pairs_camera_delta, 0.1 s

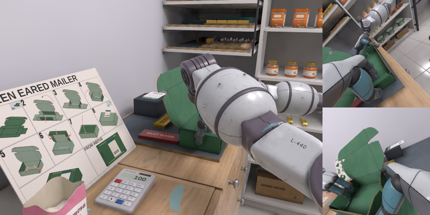R 209 56 1045, -38 68 -63, -91 -14 39, 119, tips 19 -30 142, 30 148 141, 7 145 144. L 132 96 878, -17 94 29, -43 20 -88, 29, tips 22 -35 152, 30 -84 154, 6 -85 154. Base. Camera 422, 1 -95 -31

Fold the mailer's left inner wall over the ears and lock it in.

R: position x=+0 y=+0 z=+0 grip=-1 thumb thumb_x=+2 thumb_y=+0 thumb_z=+0 index index_x=+0 index_y=-1 index_z=+2 middle middle_x=+0 middle_y=+1 middle_z=+0 | L: position x=-1 y=+5 z=-1 rotation rx=-0.3 ry=-0.3 rz=+0.0 grip=-4 thumb thumb_x=+0 thumb_y=-2 thumb_z=-1 index index_x=+0 index_y=+2 index_z=-1 middle middle_x=+0 middle_y=+1 middle_z=+0 | base forward=+0 left=+0 turn_left=+0.0
